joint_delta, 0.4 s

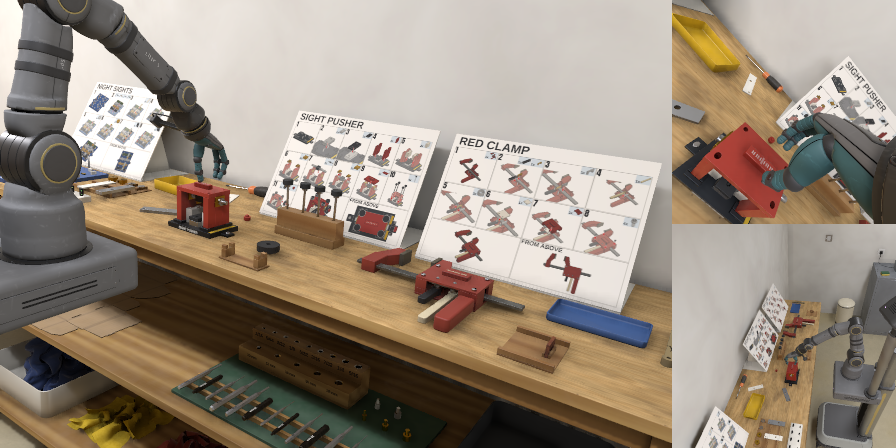R joints -5 3 0 125 -5 14 8, 481 45 129, 2 2 -100, 100 2 2, 41, tips 12 13 104, 20 66 106, 5 66 106. Torso joints 559. Base. Camera -444 -924 422, 80 53 -28, 57 -82 7

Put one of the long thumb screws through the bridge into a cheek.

R626594506327692593226501t500499500i500500500m500500500 B500500500
